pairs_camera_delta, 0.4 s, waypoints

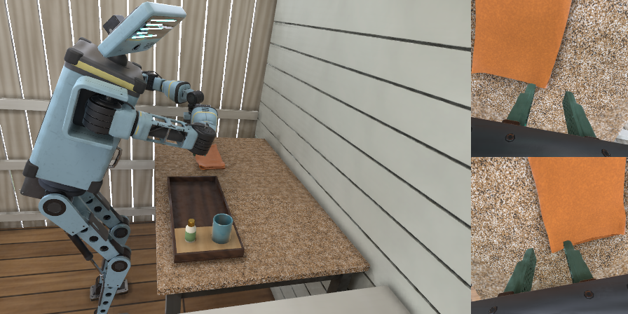R -175 -19 1450, -12 90 41, 96 -1 30, 41. L -236 -125 1648, -12 89 43, -96 1 -29, 40. Base. Camera 699, 13 -90 -43

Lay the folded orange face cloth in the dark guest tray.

R: position x=+0 y=+52 z=+22 rotation rx=+1.6 ry=+2.2 rz=-4.1 | L: position x=+0 y=+55 z=+20 rotation rx=+1.1 ry=+2.4 rz=-4.0 | base forward=+0 left=+0 turn_left=+0.0
